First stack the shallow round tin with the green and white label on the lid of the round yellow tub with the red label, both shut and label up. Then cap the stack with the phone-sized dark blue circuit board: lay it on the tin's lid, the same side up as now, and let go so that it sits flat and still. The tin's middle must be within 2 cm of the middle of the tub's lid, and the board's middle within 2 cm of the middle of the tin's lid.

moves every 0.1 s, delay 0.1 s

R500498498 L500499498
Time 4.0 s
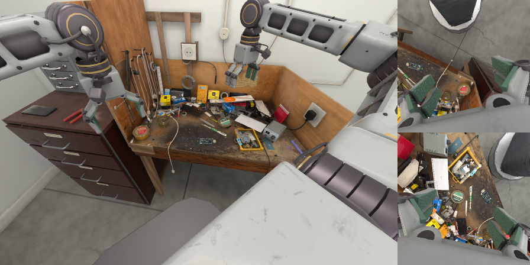C544 R541572399500600500418500443112e608529325 L436570335500600501418500442112e379527253

R500503498500502500500
R500511499501504501497
R500524501502508502500
R500538502502514503500 L500498499
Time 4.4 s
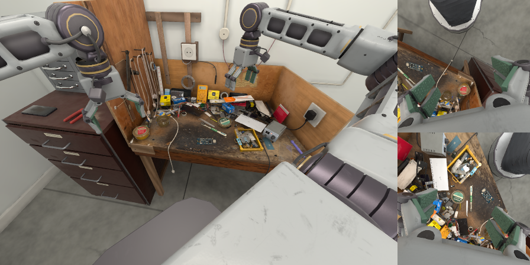C544 R541575399499600501416499446109e609531325 L436570335500600501418500442112e379527253

R500539502502515503500
R499531501502512502500
R499523500502510502500
R498521499502509502497e502508499
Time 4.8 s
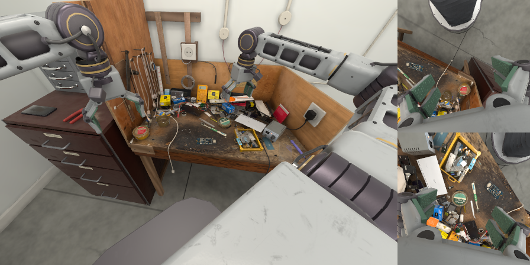C544 R540591401496600504407497464109e611543325 L436570335500600501418500442112e379527253

R498524501503511501500e501487497
R498527502506515501496e501488497
R494528503508516501500e500501500
R492522505509516500500e498512504
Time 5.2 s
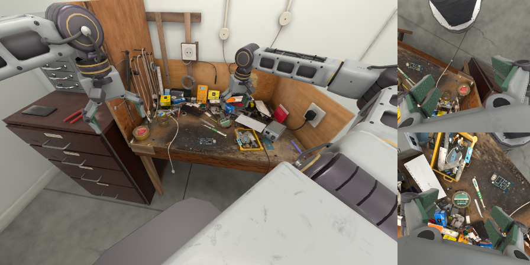C544 R539604403495599511401497483105e613543325 L436570335500600501418500442112e379527253

R491517505510517499500e498533507
R491513506511517499500e495549507
R491516507510514499500e491557508
R493526508507512499500e488556507
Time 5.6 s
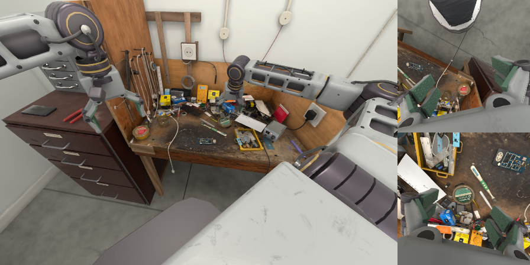C544 R535611406501597525400499508105e612553326 L436570336500600501418500442112e379527253

R495531509505508499500e488542505
R497536509
R500530507
R501520504
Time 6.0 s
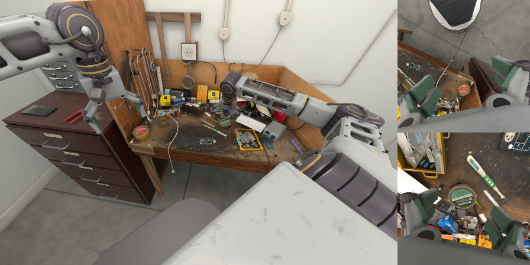C544 R533627410505595530402500518105e608572328 L436570335500600501418500442112e379527253

R501509501
hold
hold
hold
hold
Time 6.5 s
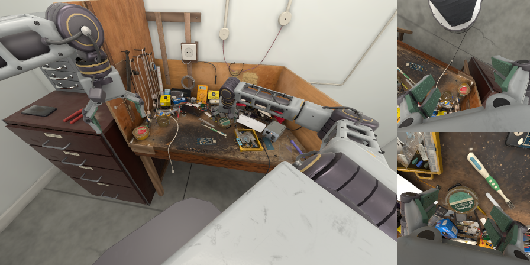C544 R533631412505595530401500517105e607575328 L436570335500600501418500442112e379527253

hold
R500497498
R501496497
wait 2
R500498499
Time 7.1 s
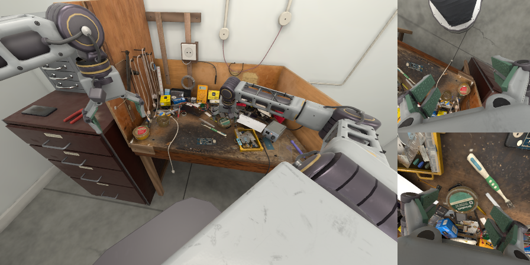C544 R533631411505595530401500517105e607574328 L436570335500600501418500442112e379527253

hold
R501501500
R502505502
R503510505
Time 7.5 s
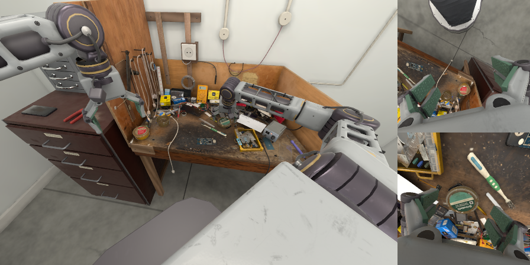C544 R533632412505595530401500517105e607575328 L436570335500600501418500442112e379527253

R503513506
R502514505
R502512504
R501508502
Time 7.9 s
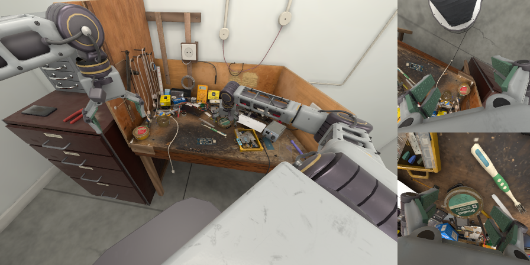C544 R534638415505595530401500517105e605578328 L436570335500600501418500442112e379527253

R501504501
R501501500
hold
hold
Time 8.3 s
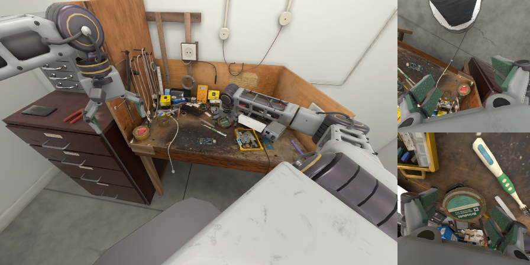C544 R535641416505595530401500517105e605580328 L436570335500600501418500442112e379527253

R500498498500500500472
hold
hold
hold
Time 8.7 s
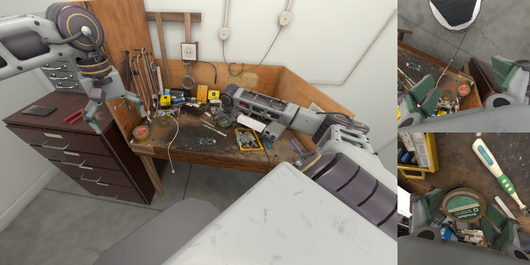C544 R535641415505595530401500517085e605580328 L436570335500600501418500442112e379527253

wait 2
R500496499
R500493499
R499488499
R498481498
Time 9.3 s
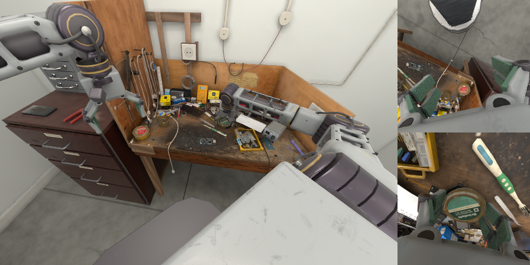C544 R535640415505595530401500517081e605580328 L436570335500600501418500442112e379527253

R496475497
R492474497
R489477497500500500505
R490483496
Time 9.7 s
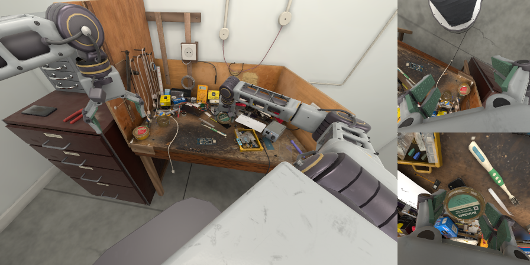C544 R532631415505595530401500517082e604579329 L436570335500600501418500442112e379527253

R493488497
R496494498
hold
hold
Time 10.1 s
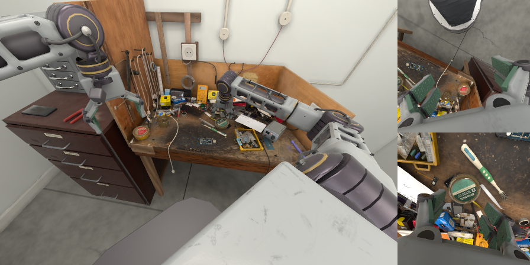C544 R529626414505595530401500517082e602580331 L436570335500600501418500442112e379527253

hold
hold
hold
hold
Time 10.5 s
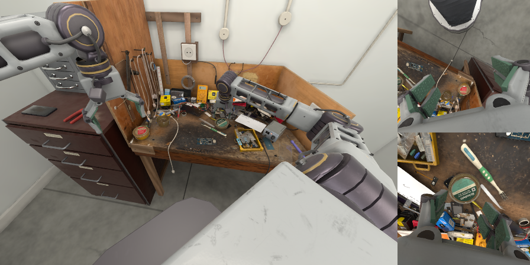C544 R529626415505595530401500517077e602580331 L436570335500600501418500442112e379527253

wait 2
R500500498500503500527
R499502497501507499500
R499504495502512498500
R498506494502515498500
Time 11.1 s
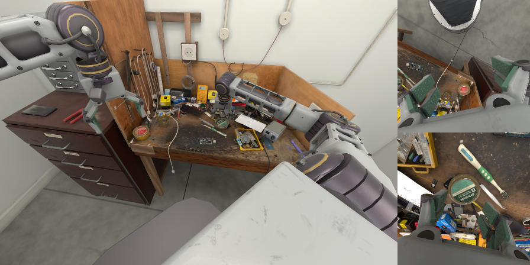C544 R529627414508595530403501524077e601581331 L436570335500600501418500442112e379527253

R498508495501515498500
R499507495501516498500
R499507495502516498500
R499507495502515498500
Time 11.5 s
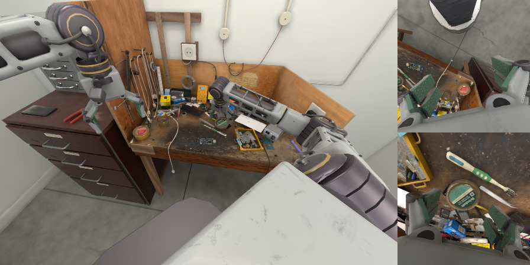C544 R528631412519594529412503547104e597587332 L436570335500600501418500442112e379527253

R500509497501512499500
R501512499501509499500
R503514500
R504513502
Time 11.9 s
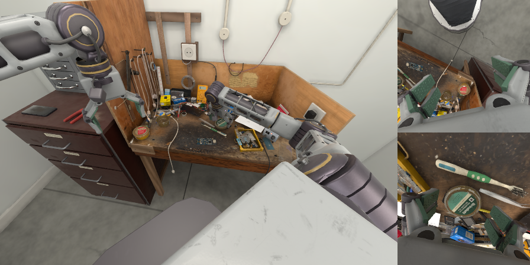C544 R528637412525593527421504561104e593591333 L436570335500600501418500442112e379527253

R503509502500500500500
R502505501
hold
hold
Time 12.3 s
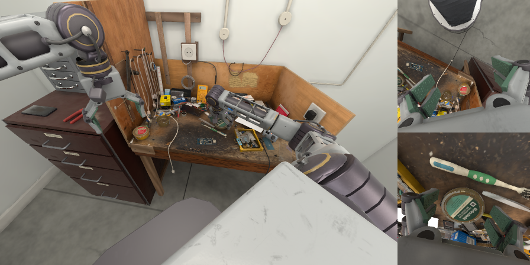C544 R530641413525593527421504561104e592593332 L436570335500600501418500442112e379527253

R500497499500500500473
R500498499
hold
hold
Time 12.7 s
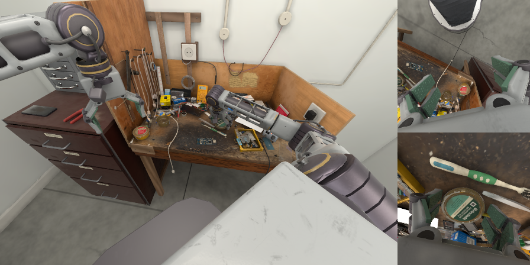C544 R530641413525593526421504561085e592593332 L436570335500600501418500442112e379527253

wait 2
R500497498
R500494498
R500490499
R498482499
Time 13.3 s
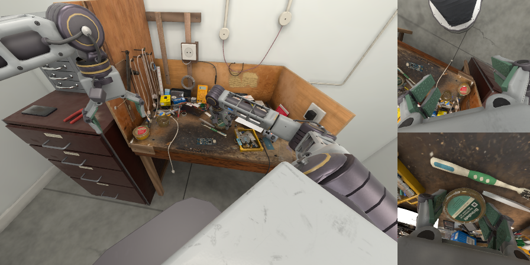C544 R530640413525593527421504561081e592593332 L436570335500600501418500442112e379527253

R496476498
R492475497
R489476497
R489481497
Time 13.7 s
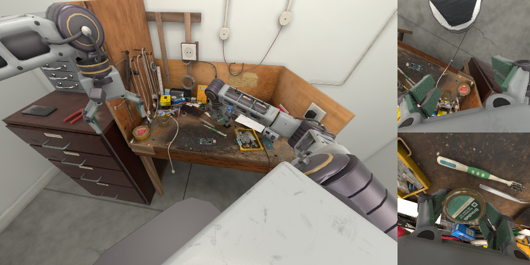C544 R528632413525593527421504561081e591591334 L436570335500600501418500442112e379527253

R492486497
R496492498
R499496498
hold
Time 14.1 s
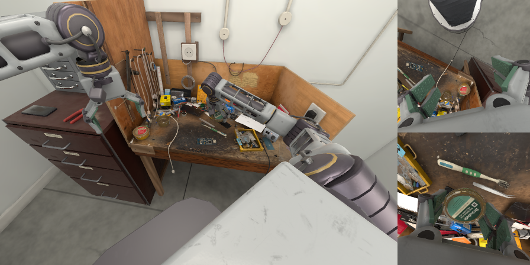C544 R524626412525593527421504561081e588592336 L436570335500600501418500442112e379527253

hold
R495497498500498500500
R489496497500494500500
R480495495500489500500
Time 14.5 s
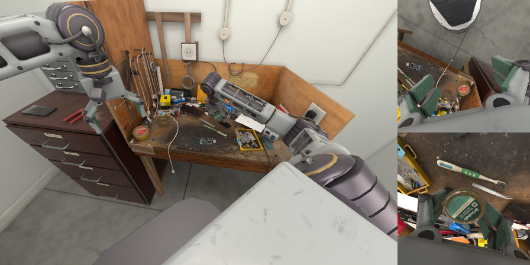C544 R523626412525593527420504559081e588592336 L436570335500600501418500442112e379527253

R472494494499485500500
R468494493498482500500
R467494493498481500500e485501508
R467494493499481500500
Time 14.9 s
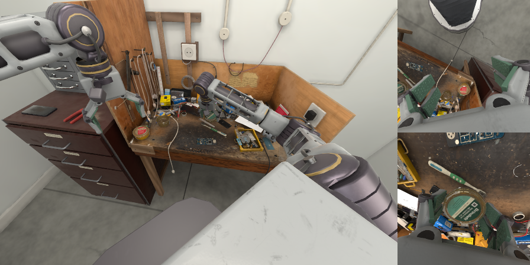C544 R511625410518594530408505538081e583593338 L436570335500600501418500442112e379527253

R467493493499481500500
R467493492498481500500
R467494492498481500500
R468495492499481500500
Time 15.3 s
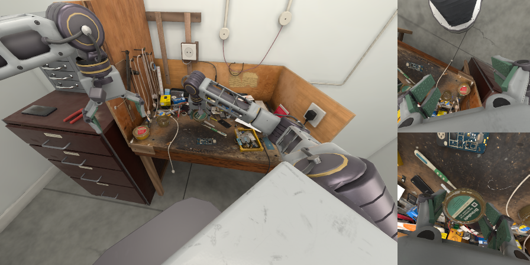C544 R496622407509595531401506510081e577593341 L436570335500600501418500442112e379527253

R468495493499481500500
R468495493498481501500
R469496492498482501500
R469496492499482500500
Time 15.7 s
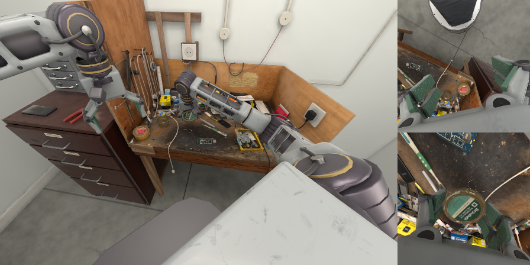C544 R482621404500595530402506481081e569594344 L437570335500600501418500442112e379527253

R468496491499481500500
R466496491498481500500
R465497491498481500500
R465498490499481500500
